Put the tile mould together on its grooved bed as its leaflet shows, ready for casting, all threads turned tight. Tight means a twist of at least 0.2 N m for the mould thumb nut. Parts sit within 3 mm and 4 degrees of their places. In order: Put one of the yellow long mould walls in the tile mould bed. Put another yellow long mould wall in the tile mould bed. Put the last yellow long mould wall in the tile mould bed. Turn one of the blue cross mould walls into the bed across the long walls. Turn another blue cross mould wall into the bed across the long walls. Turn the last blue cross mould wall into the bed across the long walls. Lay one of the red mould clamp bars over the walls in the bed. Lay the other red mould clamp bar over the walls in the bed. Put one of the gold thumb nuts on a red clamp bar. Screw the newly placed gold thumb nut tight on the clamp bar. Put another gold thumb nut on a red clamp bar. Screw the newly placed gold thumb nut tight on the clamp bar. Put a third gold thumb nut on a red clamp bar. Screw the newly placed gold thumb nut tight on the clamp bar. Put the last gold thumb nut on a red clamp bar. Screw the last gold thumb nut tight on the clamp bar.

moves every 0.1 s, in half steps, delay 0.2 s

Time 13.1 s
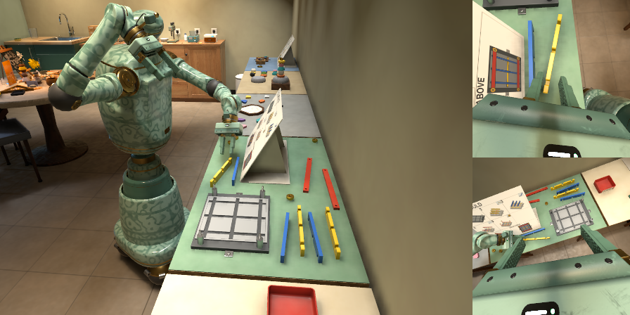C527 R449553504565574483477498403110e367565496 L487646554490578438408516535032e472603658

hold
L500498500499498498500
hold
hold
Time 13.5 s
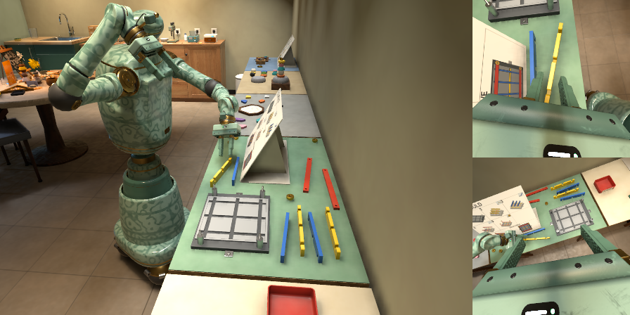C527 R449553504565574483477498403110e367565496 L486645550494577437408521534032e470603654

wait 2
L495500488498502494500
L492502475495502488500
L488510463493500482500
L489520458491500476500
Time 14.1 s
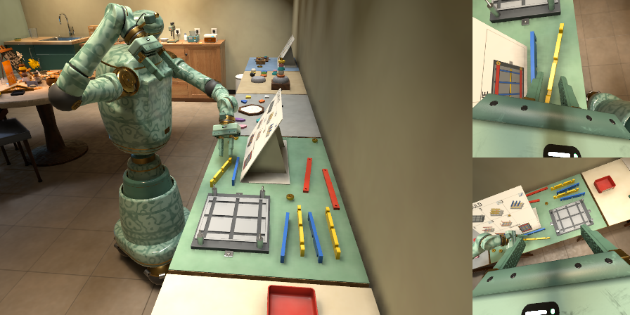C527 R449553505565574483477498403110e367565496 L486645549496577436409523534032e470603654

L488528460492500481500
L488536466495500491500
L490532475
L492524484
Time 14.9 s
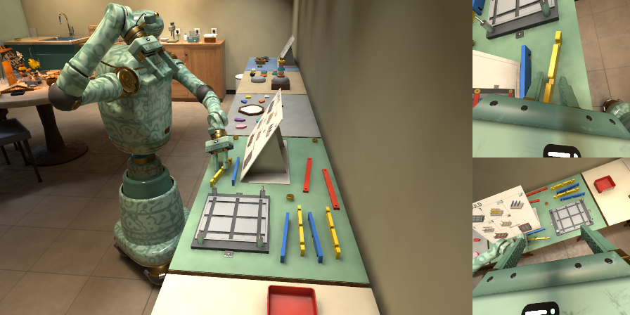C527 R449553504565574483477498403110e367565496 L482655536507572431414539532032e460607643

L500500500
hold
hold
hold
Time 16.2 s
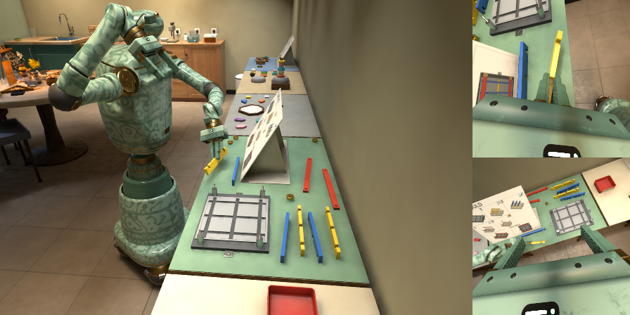C527 R449553504566574483478498403110e367565496 L475646548505574433411534531010e470607657

L448484584507494521500
L448484584507494521500
L446484583507494521500
L446484583507494521500
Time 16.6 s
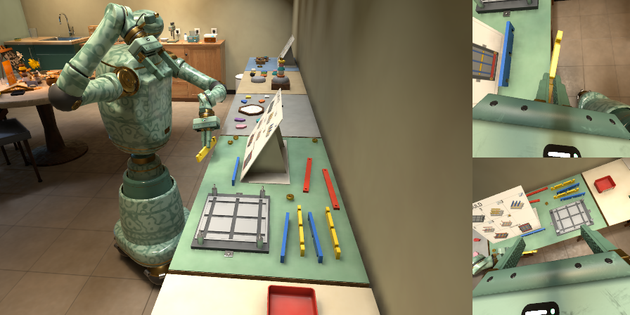C527 R449553504566574483478498403110e367565496 L464642566498577436406520527010e475609673

L451486579506494516500
L455488571504496515500
L465490552505498512500
L477492535504498507500
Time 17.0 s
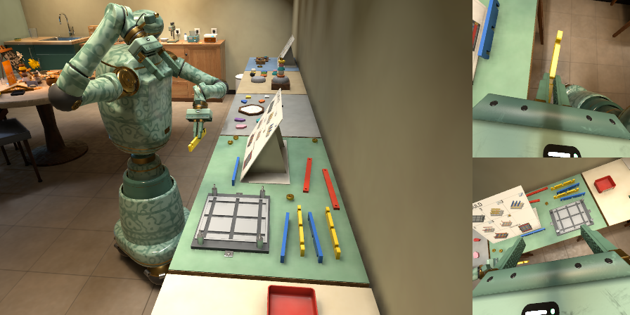C527 R449553504566574483478498403110e367565496 L453639584491579439403506522010e477610686

L490496516
L497500505
hold
hold
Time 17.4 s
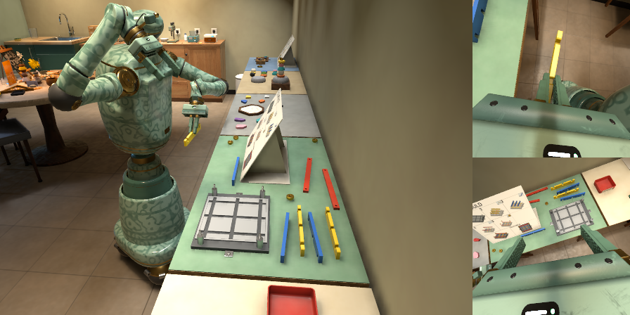C527 R449553504566574483477498403110e367565496 L447638593488579440402500521010e477610692

L500498500
B501496500
B503490501
B506484502
B508477503
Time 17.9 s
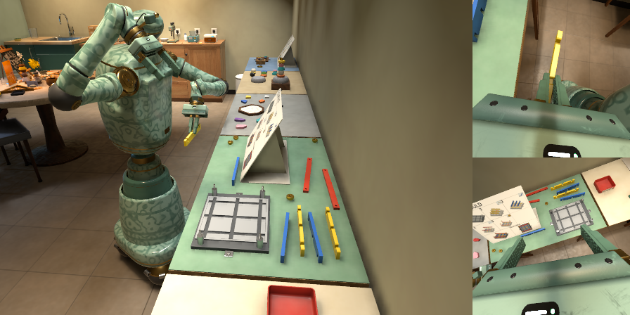C527 R449553504565574483477498403110e367565496 L447638592487579440402500521010e477610692

B510470503
B512464504
B514458505
B516453505
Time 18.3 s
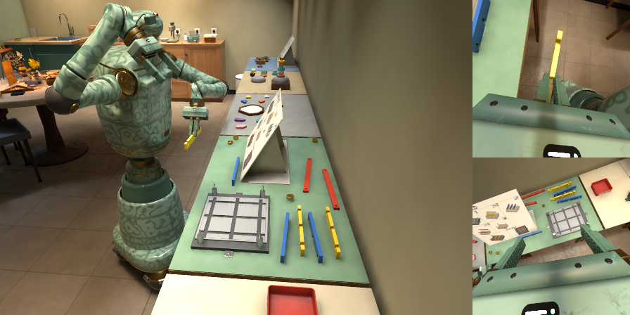C527 R451553494566574483478498402110e369565485 L449638583488579440402500520010e477610682

B518448505
B519444506
B521440507
B522438507
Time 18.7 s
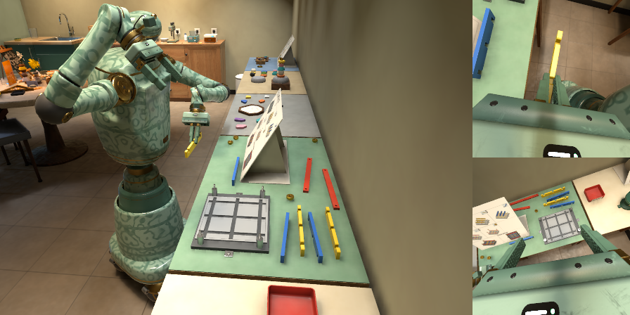C527 R456553474566574485480498402110e374565464 L452638562489579440402500519010e479610662

B522436507
B522435507
B522434507
B522435507
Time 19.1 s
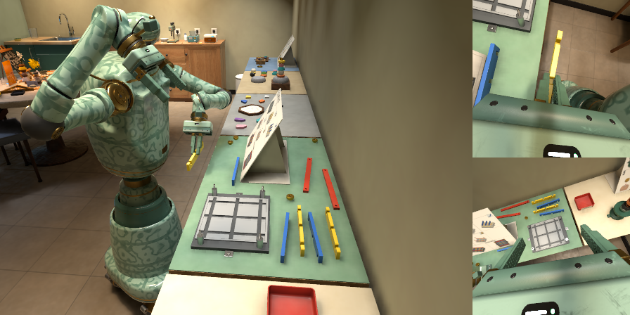C527 R463553447566574486482498402110e381565435 L457638535490579440401500517010e482610636

B522436507
L500498503498500501500 B522437507
B521440507
B519443506
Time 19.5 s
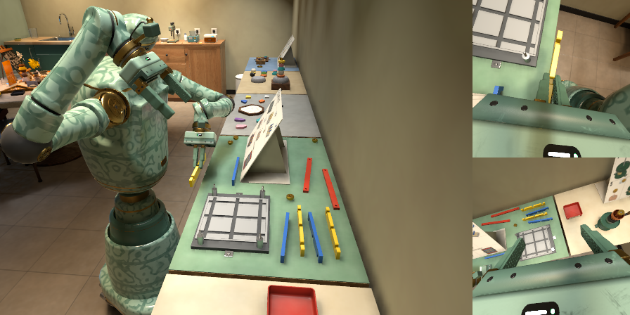C527 R470553419566574487484498401110e389565405 L463638507491579440401500515010e486610608

B518447506
B516452505
B515457504
B513462504
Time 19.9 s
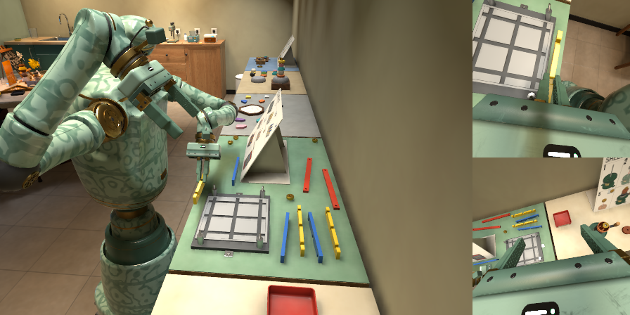C527 R478553394567574489486498401110e397565379 L469638482492579439401500513010e489610584

B511468504
B508475503
B506482502
B504489501
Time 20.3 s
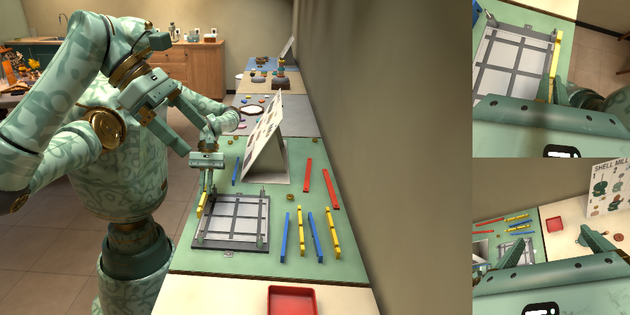C527 R483553377567574490487498401110e402565361 L473638465493579439401500511010e492610568

hold
hold
hold
hold
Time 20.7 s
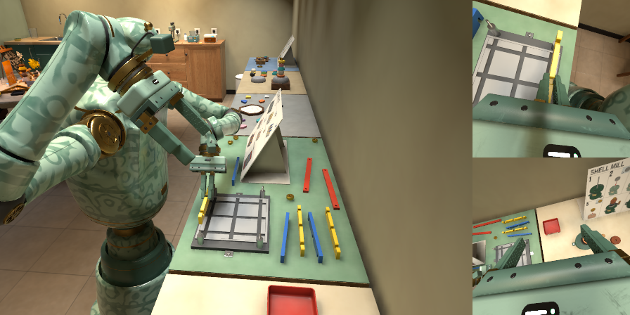C527 R485553372567574490488498401110e404565356 L474638460493579439401500511010e493610563

hold
hold
hold
L501514504
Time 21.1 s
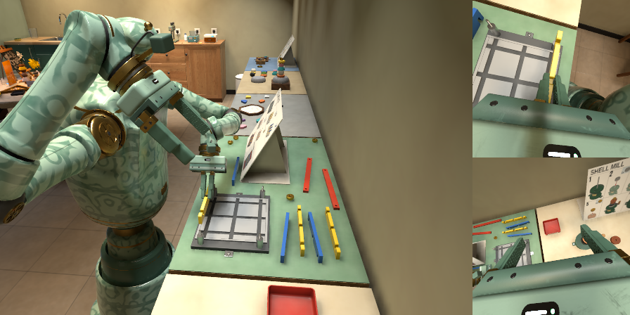C527 R485553372567574490487498401110e404565356 L474638460493579439401500511010e493610563

L506530508
L507542510
L504548509
L502542506
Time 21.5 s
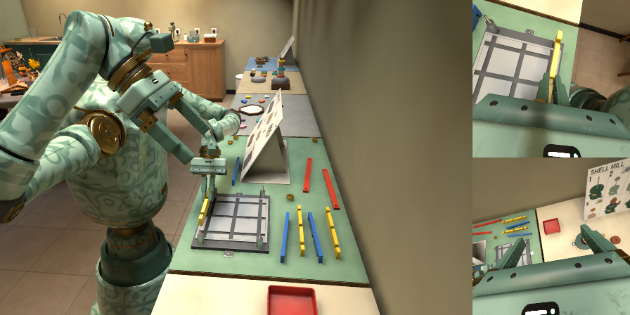C527 R485553373567574490487498401110e404565356 L475641461493579439401500511010e492612564

L499530503
L499516503
hold
L500500500
